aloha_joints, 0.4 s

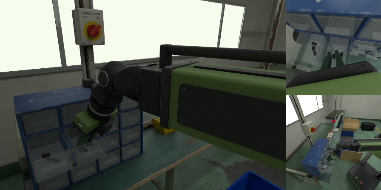R joints 31 34 6 -59 169, 650 -330 180, 49 -18 -85, -36 -93 0, 16. Torso joints 649. Camera 401 89 493, 16 -93 -33, -99 -17 0
[0.537, 0.034, 0.105, -1.035, 2.946, 0.15, 0.649]

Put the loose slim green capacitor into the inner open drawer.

[0.537, 0.033, 0.106, -1.034, 2.946, 0.15, 0.671]
